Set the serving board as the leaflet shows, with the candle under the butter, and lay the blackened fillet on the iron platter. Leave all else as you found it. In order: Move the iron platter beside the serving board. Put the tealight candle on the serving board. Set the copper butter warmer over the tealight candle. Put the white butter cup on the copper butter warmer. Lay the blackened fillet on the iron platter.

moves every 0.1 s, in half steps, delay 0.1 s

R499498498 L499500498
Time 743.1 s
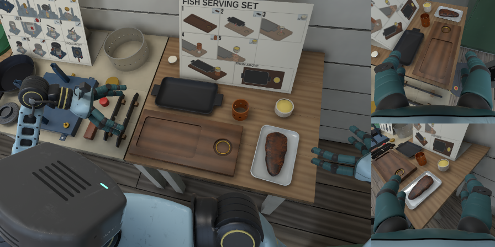C563 R574677313450548572586516549112t519434631i519566631m481566631r481434631e548680227 L426666345579562505504503400112t519566631i519434631m481434631r481566631e347683299

B500503495
B499510481
L496498497 B498518463
B498526448
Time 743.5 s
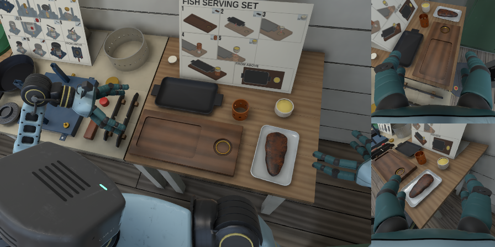C563 R574677306454548575588516544112t519434631i519566631m481566631r481434631e543680221 L429666346579562500498502400112t519566631i519434631m481434631r481566631e346683304

R494496496 B498530440
B498531439
B498528444
B498523455
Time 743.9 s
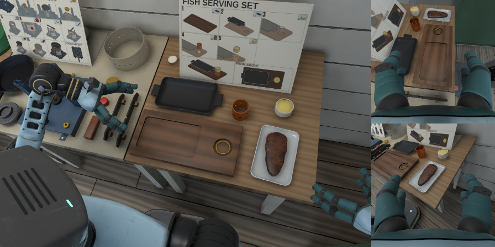C563 R569677282468548582595516527112t519434631i519566631m481566631r481434631e524680204 L433665346578562486481503402112t519566631i519434631m481434631r481566631e346683320

B498514471
hold
hold
hold
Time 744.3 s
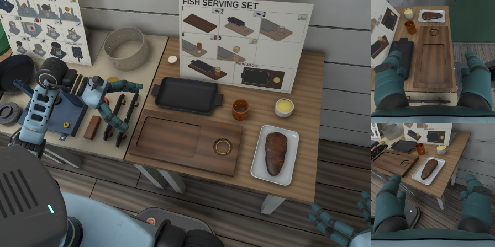C563 R567677275473548583596516522112t519434631i519566631m481566631r481434631e519680199 L435665346577562483476503403112t519566631i519434631m481434631r481566631e346683324

hold
hold
hold
hold
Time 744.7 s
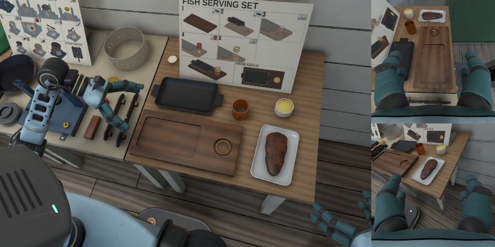C563 R567677275472548583596516523112t519434631i519566631m481566631r481434631e519680199 L435665346577562483476503403112t519566631i519434631m481434631r481566631e346683324

hold
R480502514t500508500i500492500m500492500r500508500 L501512515501500502500t500492500i500509500m500509500r500491500
R459506534500498500500t500512500i500488500m500488500r500512500 L504526534t500488500i500512500m500512500r500488500
R432512561499496498500t500511500i500489500m500489500r500511500 L507544562500500504500t500488500i500512500m500512500r500488500
R413516580499494498500t500511499i500489499m500489499r500511499 L509560580501500506500t500489500i500511500m500511500r500489500
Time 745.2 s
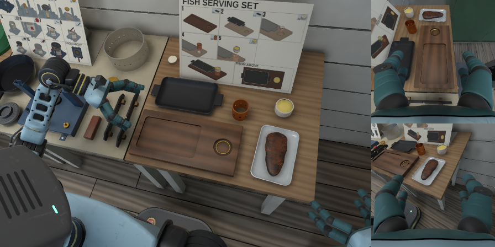C563 R564678278472548583596516523098t519443631i519557632m481557632r481443632e517682199 L436668349576562483476503403098t519557631i519443631m481443631r481557631e347683325

R400518594498492496500t500511500i500489500m500489500r500511500 L512570595500500509500t500489500i500511500m500511500r500489500
R393518599500490496500t500511500i500489500m500489500r500511500 L513576601501500511500t500489500i500511500m500511500r500489500
R392516600500486496500t500501500i500499500m500499500r500501500 L514578603503500510500t500498500i500500499m500500499r500500499
R392516600499482494500t500510500i500485500m500485500r500515500e521500514 L513578605503500510500t500491500i500514500m500514500r500486500
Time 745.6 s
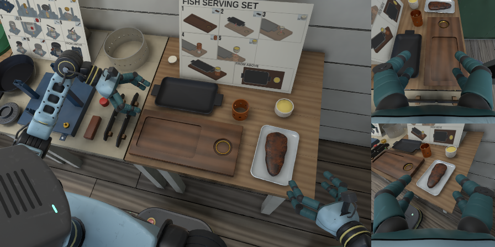C563 R549681293470550581595515527073t519456631i519546631m481546631r481454631e515685200 L438679364573566481475501403073t519544631i519455631m481455631r481545631e352682328

R392514602498476492500t500504500i500496500m500496500r500504500 L515578605503500510500t500496500i500504500m500504500r500496500
R393514604497472490500 L514576603503498510500i500505500m500505500r500495500
R394512605496466488500i500501500m500501500r500499500 L513570592503498510500t500490498i500515498m500515498r500485498
R395512607495464487500 L510562582505498509500t500501500i500500499m500500499r500500499
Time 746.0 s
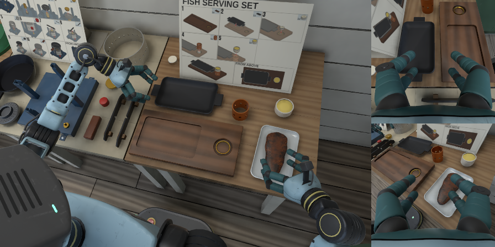C563 R533684309462553576592511538063t519460631i519540632m481540632r481460632e523683205 L441691381570569481474500403063t519539631i519460631m481460631r481540631e361678334

R398510608495458485500 L508548563504498507500i500498500m500498500r500502500
R402510603494456483500 L506534546
R413508594494458483500e614406610 L503520528t500502500
R423508582494460483500e601388610
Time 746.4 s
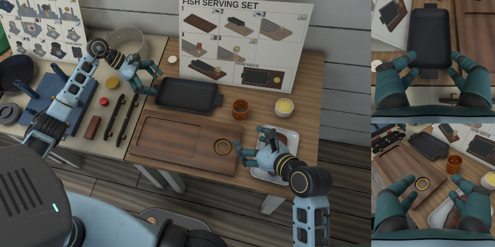C563 R517686327450558564581506558064t519460631i519540632m481540632r481460632e542674220 L442699391568571482474499403063t519540631i519461631m481461631r481539631e367674337

R438508572495464485500e577398611
R455510566495470485500e541456612
R466510565495472487500e508518613
R466512569495472487500
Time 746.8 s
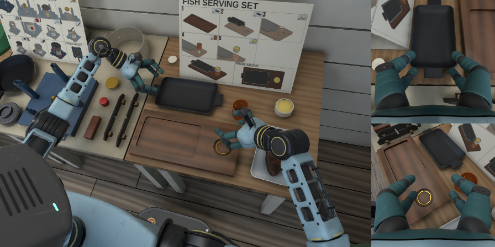C563 R506687338444565551569502573064t519460631i519540632m481540632r481460632e551664238 L442700392567572483475500403063t519540631i519460631m481460631r481540631e367674337

R459516586495466487500
R454522604495460482500
R456530621495454480500
R462536629494452479500
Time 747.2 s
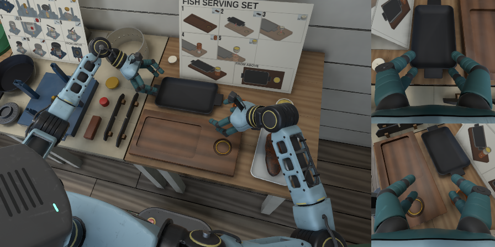C563 R501691352440570538554501584064t519460631i519540632m481540632r481460632e544674262 L442700392567572483475500403063t519540631i519460631m481460631r481540631e367674337

R472540626495456480500
R484538614495462482500
R492532589497470486500
R496524563498480487500
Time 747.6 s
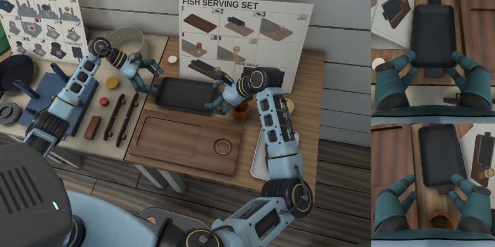C563 R497697371439577520532500595064t519460631i519540632m481540632r481460632e532671287 L442700392567572483475500403063t519540631i519460631m481460631r481540631e367674337

R498514537498488492500
hold
hold
hold
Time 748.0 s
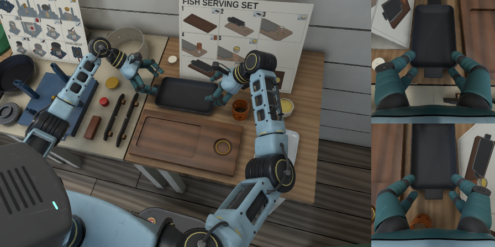C563 R497700378441579515525501597064t519460631i519540632m481540632r481460632e527668293 L442700392567572483475500403063t519540631i519460631m481460631r481540631e367674337

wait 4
L498498496
R500498496 L497496495
hold
hold
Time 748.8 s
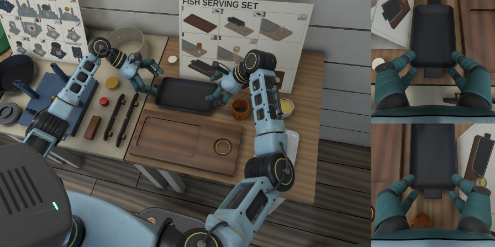C563 R497700378441579515525500597064t519460631i519540632m481540632r481460632e527668293 L442699392567572483475500403063t519540631i519460631m481460631r481540631e366674336

hold
R499498498
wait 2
R499516498 L499518498
R497534499 L500536500501502502500
R496548497502502499500 L500548500
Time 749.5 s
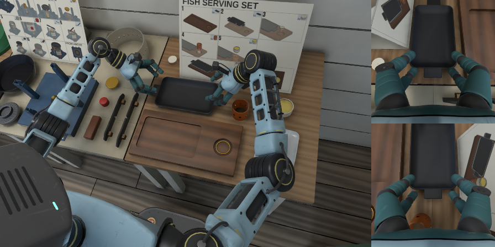C563 R497701378441579515525500597064t519460631i519540632m481540632r481460632e527668293 L442701392567572483475500403063t519540631i519460631m481460631r481540631e367675336

R497548499 L500548500
R499544498 L499544498e514514493
R498536496 L498538496
R498524496500500500500
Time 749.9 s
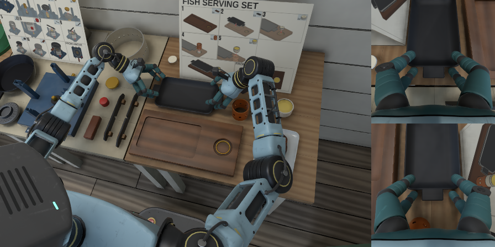C563 R497708378441579516526500597064t519460631i519540632m481540632r481460632e526671292 L442708392567572482474500403063t519540631i519460631m481460631r481540631e368677335

L499512498
R501504497
hold
hold
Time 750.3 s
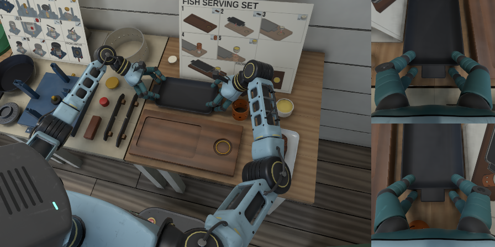C563 R497711378441579516526500597064t519460631i519540632m481540632r481460632e526672292 L442711392567572482474500403063t519540631i519460631m481460631r481540631e369678335

hold
R494498501500498500500t500506500i500495500m500495500r500505500 L504500495500498500500t500494500i500506500m500506500r500494500
R488498504t500512500i500489500m500489500r500511500 L510500493499496498500t500498500i500502500m500502500r500498500
R485500505500496500500i500489500m500489500 L514500493t500490499i500515498m500515498r500485498
R485500505t500505499i500495499m500495499r500505499 L512500494t500496500i500504500m500504500r500496500
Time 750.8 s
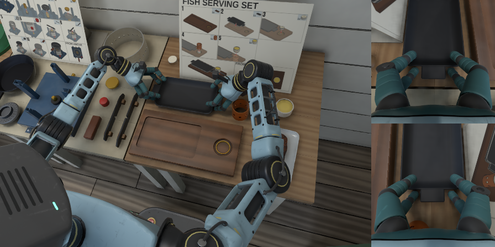C563 R496711378441579515525500597050t519468631i519534632m481534632r481465632e525671293 L443711392567572483475500403057t519537631i519463631m481463631r481537631e369678334

R488500504 L511498495t500495500i500505500m500505500r500495500
R489496501t500504499i500494498m500493498r500508498 L509494495t500498500i500503500m500504500r500496500
R490476498t500509498i500485497m500485497r500517497 L506474495t500485496i500522494m500523494r500477494
R489452492t500516496i500476493m500475493r500527493 L504452489t500475492i500537485m500538485r500461485
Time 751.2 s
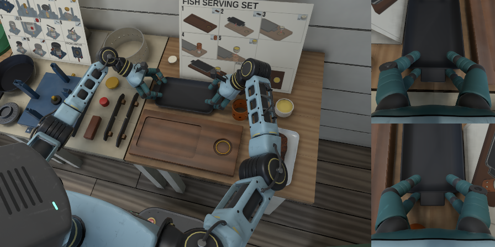C563 R495711379441580514524500597040t519473630i519529630m481531631r481468631e524671294 L444711392567572483476500403044t519531631i519471631m481469631r481533631e369678334

R485430479t500515496i500477493m500472492r500528492 L498430474t500476491i500536483m500541482r500459482
R478426457t500492502i500509502m500497500r500503500 L493424454t500509503i500486504m500502500r500497500
R466444428501500502500t500487504i500517505r500503501 L481442427r500497501
R456468401501502502500m500496500r500504500e551528427 L472468400m500503501
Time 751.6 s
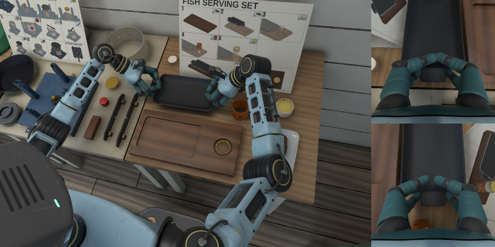C563 R494702376442580515524500597018t519481629i519515628m481531631r481469631e529671290 L443702388567573484476500403009t519517628i519492625m481469631r481530631e363679333

R449488382m500495500r500505500 L464490381499502498500r500496501
R446498372m500494500r500505500 L463498373m500506500r500495500e423544436
R447504374m500493500r500506500 L463502375r500495500e427538436
R450504384m500492499 L466504385m500507499e436530440
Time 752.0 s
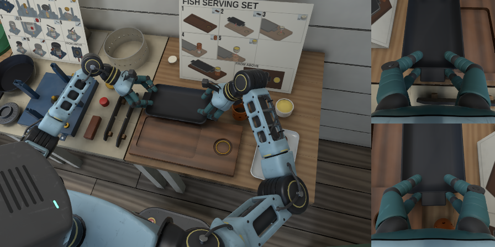C563 R488701359443580516526499597039t519472631i519528631m481532632r481469631e537676275 L436700372567573484476501403038t519527631i519473631m481468632r481530631e350685324

R457504407497500504500m500491499 L475504407496504497500m500508499r500494500
R467502431r500507500 L483502430m500509498
R476500458m500490499r500507499 L493500456r500493499
Rm500490498r500508499 Lm500510498
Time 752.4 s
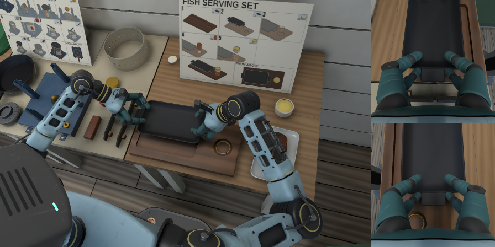C563 R483702345442580516526500597039t519472631i519528631m481531632r481469632e541677266 L431701358566573483475500403039t519527631i519473631m481469632r481531632e342688317

Rm500489498r500509499 Lr500492499
R488496495 Lm500510498r500491499
R489496496m500489498r500510498 L505496493m500511498
Rm500488498r500511498 L505496493501500497500r500490498
Rm500488497 Lm500512498
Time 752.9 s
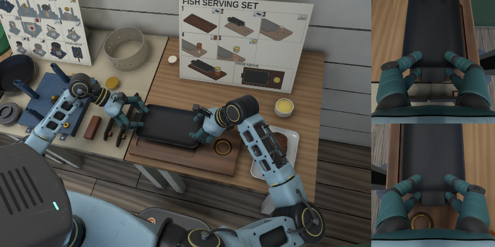C563 R482702343442580515526500597039t519472631i519528631m481531632r481469632e541677265 L431702356566573482474499403039t519527631i519473631m481469631r481531632e342688317

Rm500487497r500512498 Lr500489498
R489496496 L505496493r500488498
R486500480m500487497r500513497 L502498477m500513497
R479504463m500486497r500514497 L495502460r500487498
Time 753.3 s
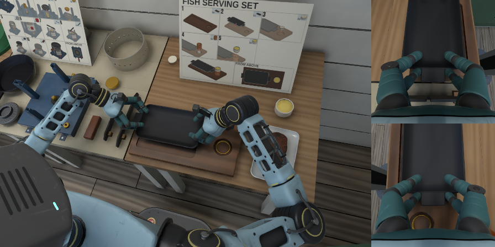C563 R482702343442580515526500597039t519472631i519528631m481530631r481469632e541677265 L431702356566573482474500403039t519527631i519473631m481469631r481531631e341688316

R478510457 L493510452m500514497
R478516462m500485497r500515497 L493516456r500486497
R483520475 L498520470m500515497
R486520487t500493500i500507500m500491498r500509498 L503520483t500507500i500493500m500508498r500492498
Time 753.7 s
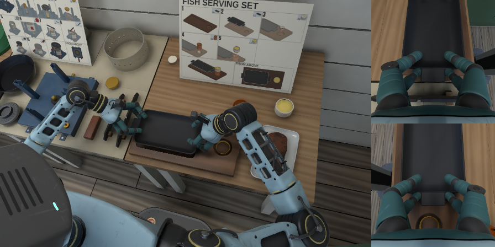C563 R480704337442580515526500597039t519472631i519528631m481530631r481469631e543678260 L429704350566573483475500403039t519527631i519473631m481469631r481531631e337688312

R492514493t500481500i500518500m500504500r500496500 L502514490499500498500t500519500i500481500m500495500r500506500
R497506495t500478500i500522500m500513500r500488500 L499506494t500522501i500478501m500487501r500514501
R502502495m500516500r500485500 L495500496t500516500i500483500m500484501r500517501
R506502495501500502500m500519500r500482500 L493500499m500481500r500520500
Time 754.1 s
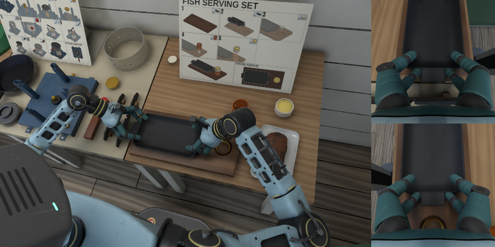C563 R480706336442580515525500597075t519453632i519544631m481532631r481466631e543678259 L428706349567573483475500403074t519546632i519456632m481467631r481534631e336688311

Rm500521500r500482500 Lm500480499r500519499
Rm500521499r500484499 Lm500483498r500517498
Rm500517498r500488498 Li500499500m500488498r500512498
Lm500494499
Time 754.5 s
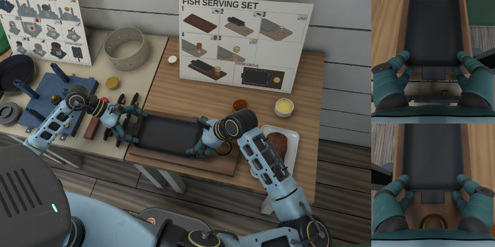C563 R481706335441579516525500597085t519449631i519550631m481552631r481447631e543678258 L428706349567572482475500403084t519550631i519450631m481447631r481554631e336688310

Rr500499499 Lm500503500
Rm500496501r500504501 Lm500506501r500497500
R502496499m500492501r500506501 L497496499r500494501
R504488498 L496486500r500493501
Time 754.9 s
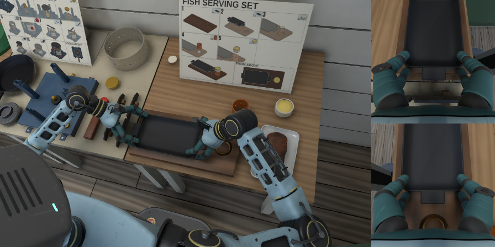C563 R481707335441579516525500597085t519449631i519550631m481558630r481445630e543678258 L428706349567572482475500403085t519550631i519450631m481447631r481557630e336688310

R509476500m500494501 L493474504500498500500
R522464509501506502500 L497458521501494497500
R538454521503512505500 L502446544501486497500
R561452541505522509500 L510450578502476495500e531496534
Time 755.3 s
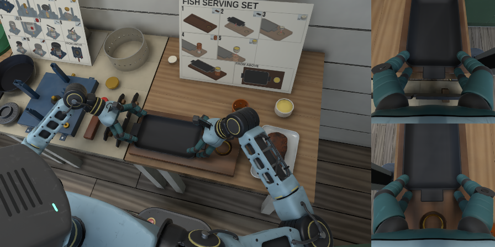C563 R483703336441579517527500596085t519449631i519550631m481551631r481449631e544676258 L427702351568572484476500403085t519550631i519450631m481449631r481551631e336687313

R580454556506530512500t500504500i500495500m500495500r500505500 L518462605501466493500
R593460567507534514500 L522474623503460492500
R599468571508538516500t500504500r500505500 L527480632502456490500
R602476572510538515500t500507500i500489500m500490500r500511500 L530486635504454491500
